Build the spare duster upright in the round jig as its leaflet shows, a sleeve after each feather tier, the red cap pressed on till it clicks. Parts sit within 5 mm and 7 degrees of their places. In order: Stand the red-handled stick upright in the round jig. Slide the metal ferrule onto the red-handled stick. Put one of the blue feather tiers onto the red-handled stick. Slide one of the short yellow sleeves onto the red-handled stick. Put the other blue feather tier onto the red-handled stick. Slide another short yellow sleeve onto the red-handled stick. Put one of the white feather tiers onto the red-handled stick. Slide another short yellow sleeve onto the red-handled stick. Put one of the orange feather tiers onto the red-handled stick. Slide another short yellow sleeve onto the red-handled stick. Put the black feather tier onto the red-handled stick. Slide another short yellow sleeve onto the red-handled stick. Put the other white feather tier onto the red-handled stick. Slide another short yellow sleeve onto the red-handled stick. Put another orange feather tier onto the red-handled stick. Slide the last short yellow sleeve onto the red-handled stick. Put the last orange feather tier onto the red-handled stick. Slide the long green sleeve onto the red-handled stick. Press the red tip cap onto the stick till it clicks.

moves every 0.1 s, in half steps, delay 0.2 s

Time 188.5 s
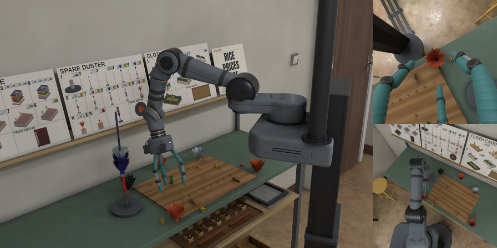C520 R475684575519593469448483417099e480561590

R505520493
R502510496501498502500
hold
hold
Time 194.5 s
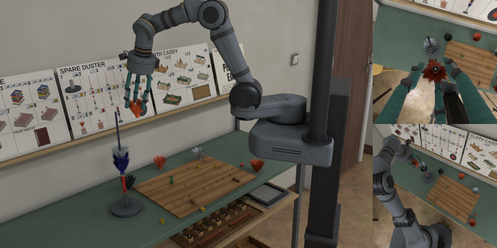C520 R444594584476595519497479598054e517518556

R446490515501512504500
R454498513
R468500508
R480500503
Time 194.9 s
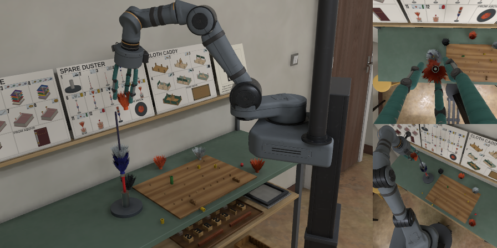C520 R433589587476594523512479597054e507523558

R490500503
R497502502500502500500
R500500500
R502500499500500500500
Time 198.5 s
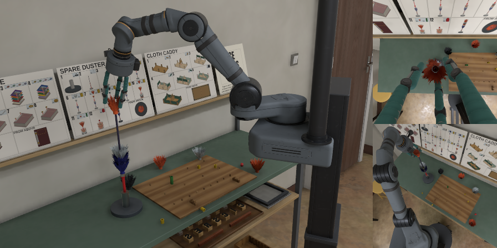C520 R424595592471592528514475596054e503526559

hold
hold
R500504500501500502500
R502510499
R502520499504500502500
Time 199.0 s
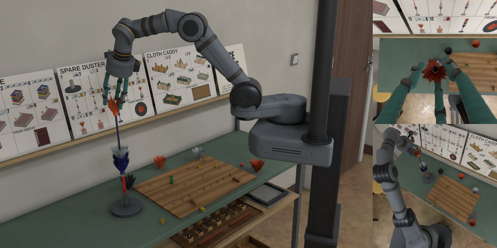C520 R424596592471591528514475596054e503526559

R503532498503500500510
R500548497496500495509
R498560501489500489500
R498568504484500482500
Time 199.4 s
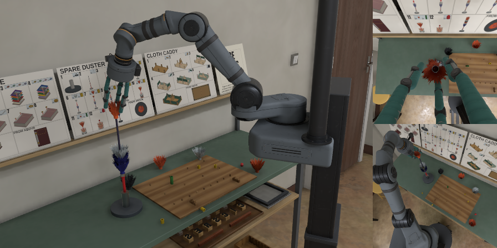C520 R424602591470591529514474596056e502527558

R498570504482500484500
R498570501482500484500
R500568500482500484500
R498566501482500484500
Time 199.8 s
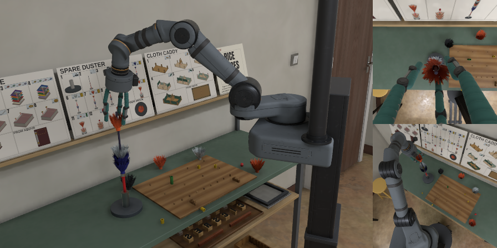C520 R424617592482597518512484598063e492536566

R500564503482500484500
R500556503484500487500
R498546501489500489500
R500530500492498493500
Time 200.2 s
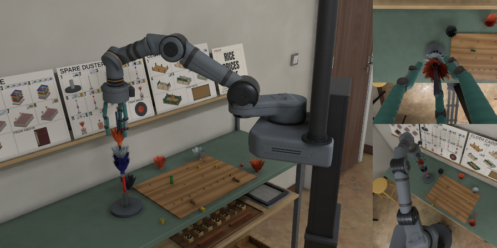C520 R424631592495600506510495599063e483549574

R500518500495498497519
hold
hold
R500500500
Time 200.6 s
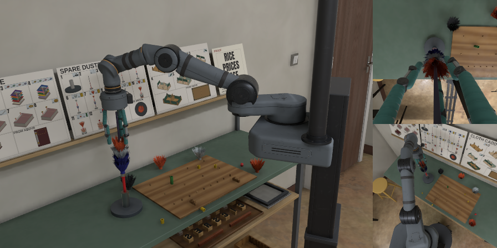C520 R424637592500600500509500600065e480555577

hold
hold
hold
hold
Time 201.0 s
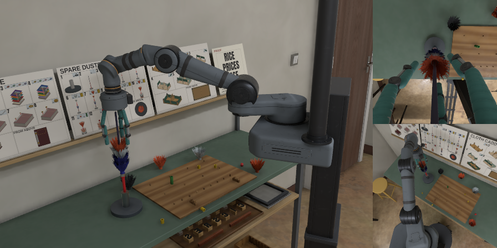C520 R424637592500600500509500600082e480555577

hold
R500490500
R500478500
R506464495
R515454490
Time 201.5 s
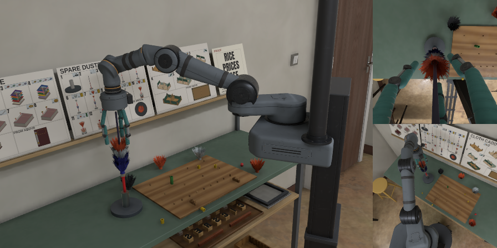C520 R424635592500600500509500600082e481554577

R537460473
R558474457
R575488446499496498500
R581500444499490498460
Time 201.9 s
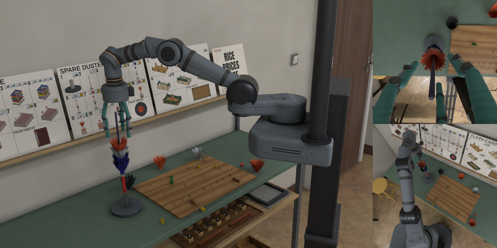C520 R429627589499600500509500600082e488542572

R582520448496478498460
R579538455490466497460
R576552461488456497460
R574560462487452500465
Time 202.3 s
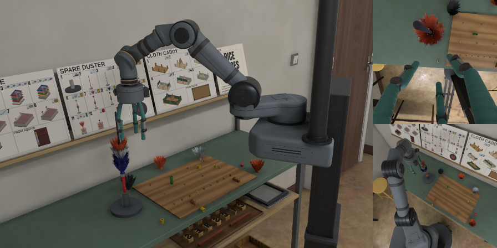C520 R446629577499600498497502600071e499530564

R571564464487450503500
R564566468488448504500
R553570474490448503500
R540578479491448505500
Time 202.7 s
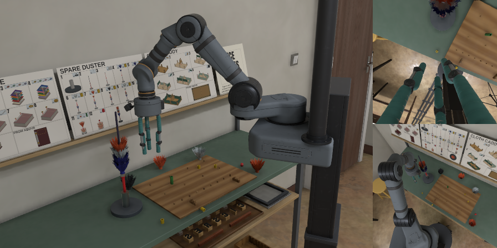C520 R462642569500599488462511592036e501528565

R523584484492448506500
R509588493493448508500
R496592501496448508500
R482596509499448508500
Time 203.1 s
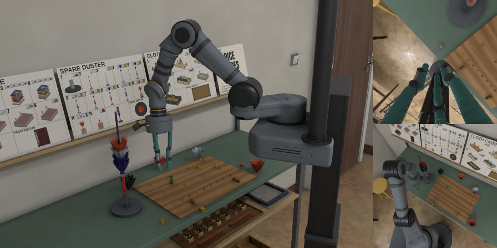C520 R469660565502598483429513569032e493537569

R476598511501454507500
R476596511502462506500
R482584509502472506500
R487570506502480506500
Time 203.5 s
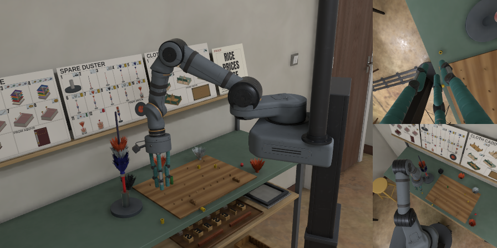C520 R465681567504598483409511540032e482556572

R491548502502490503500
R496528498
R497512500
hold
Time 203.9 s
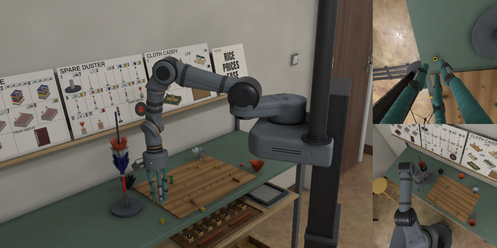C520 R463695567505599484404509528032e478567573

hold
R500500500
R499502498
R500514497
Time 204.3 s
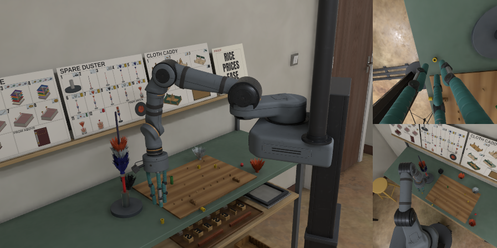C520 R463696567504599485404508528032e478567573

R502528496
R502550493
R504568489
R504568489
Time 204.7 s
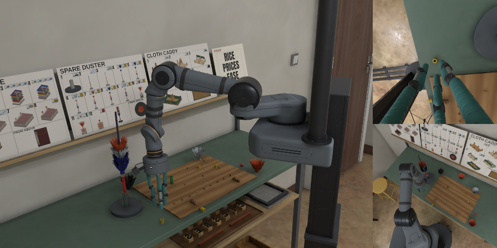C520 R463700567504599485404508528032e477573572

R502554493
R501536494
R500520497
R500508500
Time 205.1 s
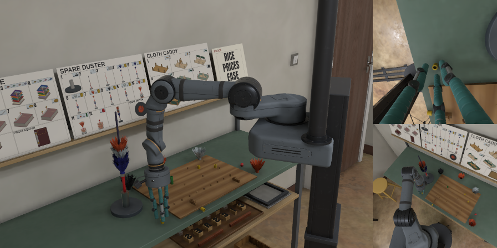C520 R464713565504599485404509528032e476584571

hold
hold
R499498498501500502480
hold
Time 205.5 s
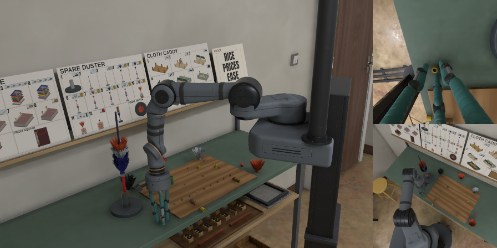C520 R464715565504599485404508528032e476585571

R500500500
hold
hold
hold
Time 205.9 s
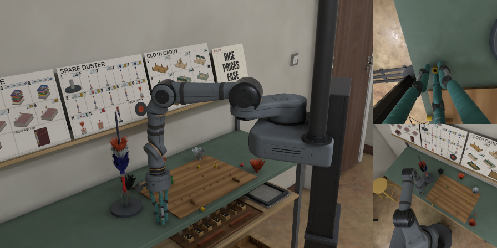C520 R464715564503599485404507528015e476585570

hold
hold
R498494501
R500482503
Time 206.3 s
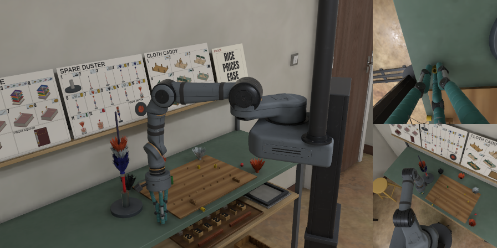C520 R464715564503599485404507528014e476585571

R499458506
R499436508
R497414512
R497402515499500498500e518414506
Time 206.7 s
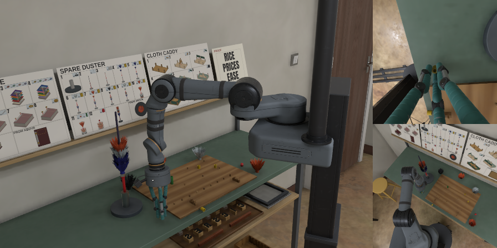C520 R464706566503599485404507528014e477577571

R495396517499506498500
R492396516502512499500
R490396516505522496500
R484396515506532495500
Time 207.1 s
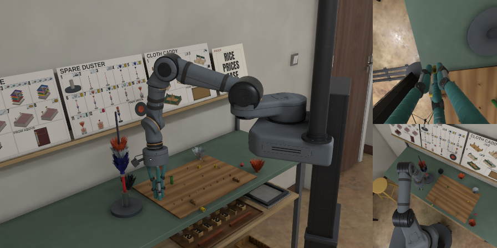C520 R462684569501599486406506532014e482557572

R478396517508542497500
R475396517510550497500
R477398516509556495500
R474396515512558496500
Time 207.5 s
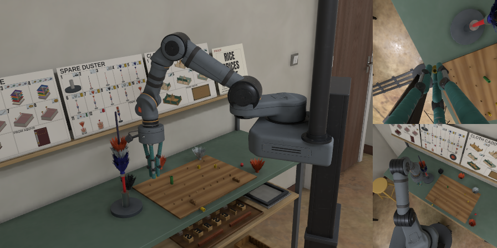C520 R458662573499600491419505559014e490540569

R472398517512556496500
R472398517509556495500
R472398517506556498500
R472396517503556498500
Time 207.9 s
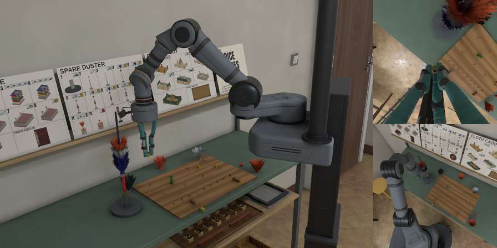C520 R453639576499600498451501587014e498530564

R474396515502558499500
R472398517500558500500
R471400518498556504500
R470404516498552507500
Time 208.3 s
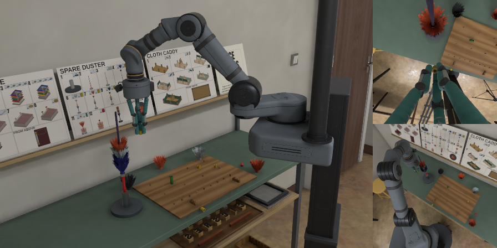C520 R447617580499600500491500600014e502526564

R463418521496544511500
R455434523496536514500
R447456529494528512500
R444474532496518508500
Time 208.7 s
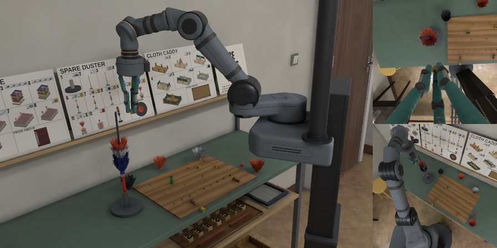C520 R439599584491600499524503597014e502526568

R446488532
R453498527500502503500e454554536
R466502519
R480502510
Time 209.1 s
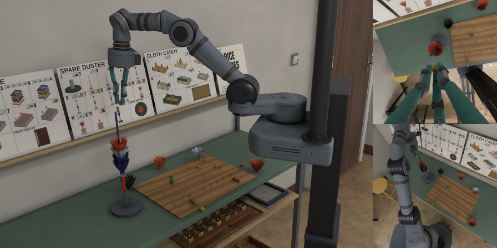C520 R428595590487599499532505595014e493535575

R490500503
hold
hold
hold
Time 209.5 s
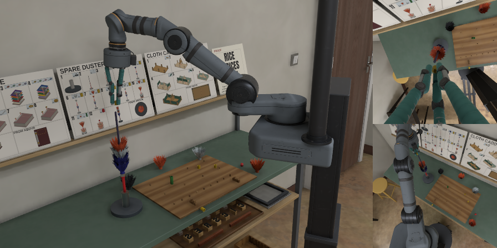C520 R426595592487599499531506595014e490539577

hold
R498504501
R497508502498500501500
R496510501
R496510501
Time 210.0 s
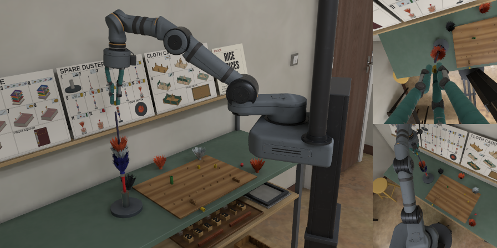C520 R426596592487599498531506595014e490539578

R496510501499500498500
R494510502
R495512504
R496512501498500501500
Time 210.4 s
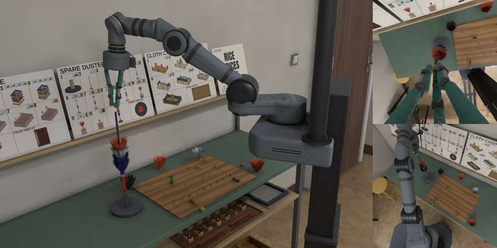C520 R425598592487599497532507595014e488541578

R499510498
R500510500
R500510500
R498508501
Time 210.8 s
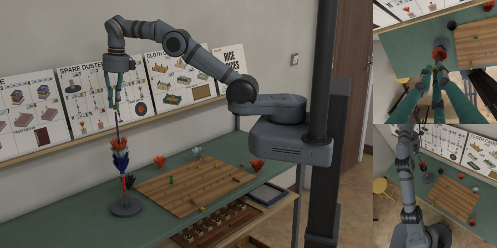C520 R424601592487599497531508595014e489541578

R498506501
R500506500
hold
R500504500
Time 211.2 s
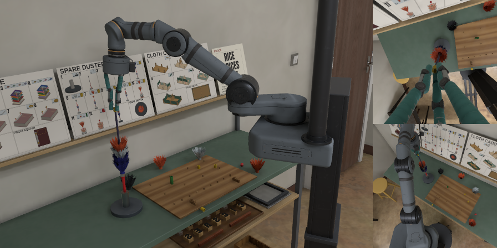C520 R424602592487599497531508595014e489541578

R500504500
R500506500
R500506500
R500508500
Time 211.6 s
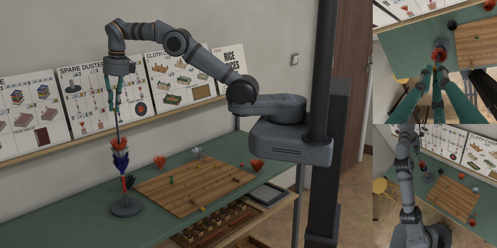C520 R424603592487599497531507595014e489541577

R500510500
R500510500
R500506500
hold
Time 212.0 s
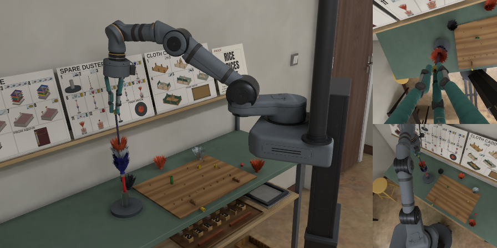C520 R424605592487599497531508595014e489540577

hold
R500506500500500497500
R500516500499500496500
R498532501498500494500
R498548501498500494500
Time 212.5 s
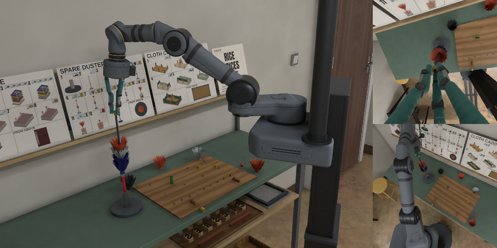C520 R424606592488599497532507595014e488542577

R497562500499500496500
R499572498499500496500
R502576499
R500576500
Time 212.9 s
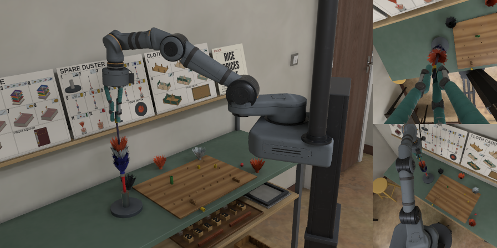C520 R424618592492600495532507595014e485547578

R500566500500500500500
R500556500
R498540501
R500524500500500500517
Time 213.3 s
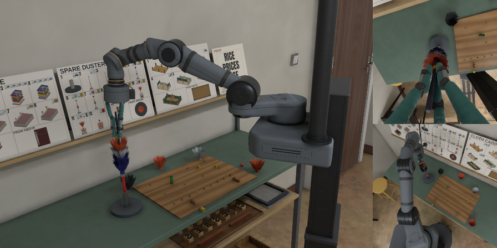C520 R424633592494600495532507594014e483552577

R500510500
hold
hold
hold
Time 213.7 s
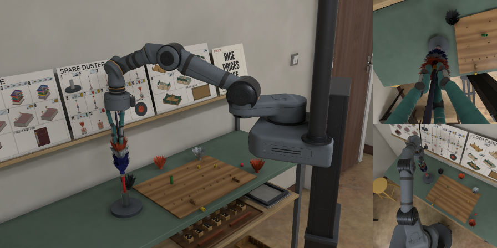C520 R424638592494600495532507594022e483553577

hold
hold
hold
R500490500
R501480502
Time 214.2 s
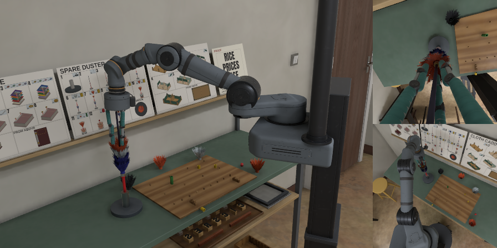C520 R424638592494600495532507594031e483553577

R503464508
R505456516
R513460539
R520474561
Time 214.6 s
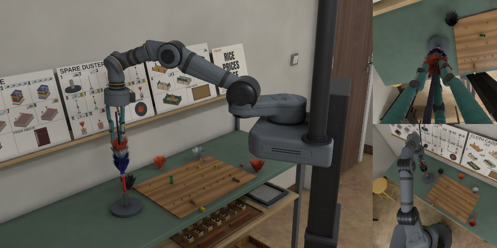C520 R424631594493600495532507594031e484550578

R524498575501498502500
R521522572502496503540
R515550557507496505540
R509574544509494508540
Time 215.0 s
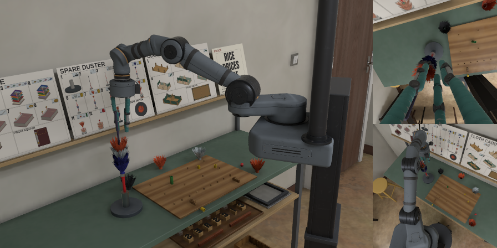C520 R429630608492600496531506595031e487549586

R504590535511490511540
R503596536515486516540
R500598536516484520540
R502598534517484522538e510540497
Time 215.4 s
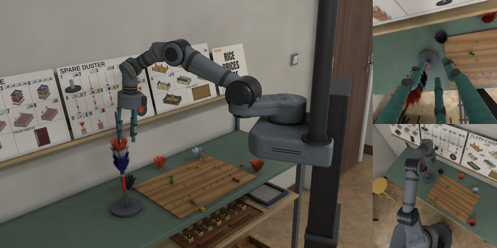C520 R430648617484599503523501597060e488553588

R501598530520486520500
R499600524522486518500
R495602522521488517500
R492598522521490514500
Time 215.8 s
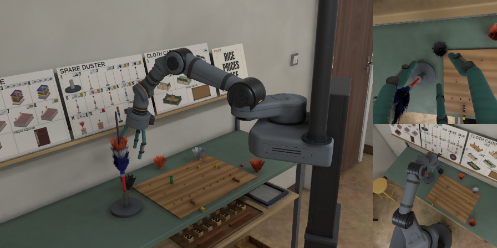C520 R430670624470594513513491599096e489563588

R490586520519492511500
R488568514515494509500
R490546510511496507500
R492528503
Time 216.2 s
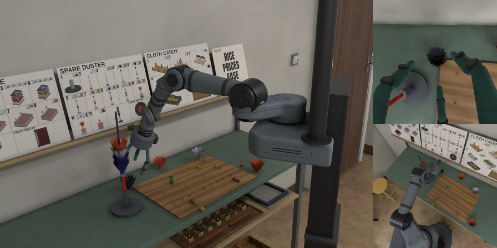C520 R428688629461590522508479598098e489579588

R494512502504498502500
hold
hold
hold
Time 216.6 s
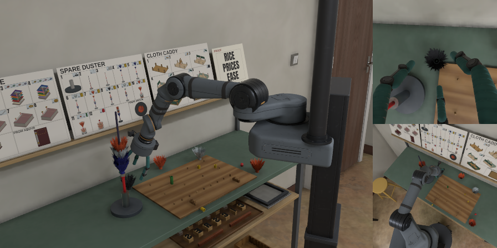C520 R427692630460588524507476597098e489583588

R497508502
R492518509
R484534515
R478546520
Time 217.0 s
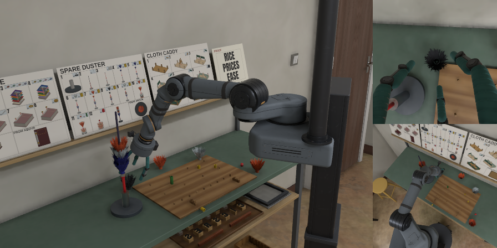C520 R426693630460588524507476597098e488585589

R476550519
R477544516
R481532508
R487520503
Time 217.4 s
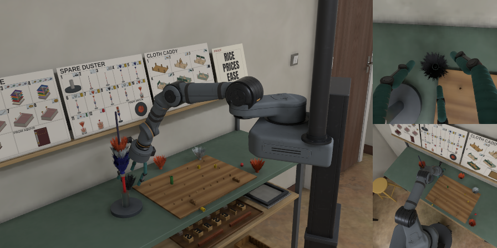C520 R422703634460588524507476597098e485595594

hold
R498502501
hold
R500500500500500500460
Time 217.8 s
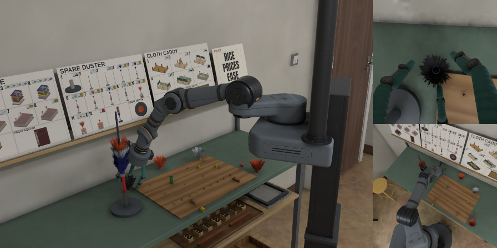C520 R420706635460588524507476597098e485599594

R500500500500500500460
R500500500500500500460
R500500500500500500460
R500500500500500500460
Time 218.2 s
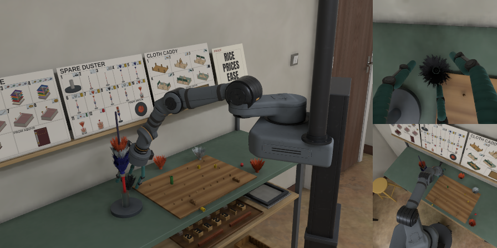C520 R420706635460588524507476597087e485599594

R500500500500500500461
hold
hold
hold
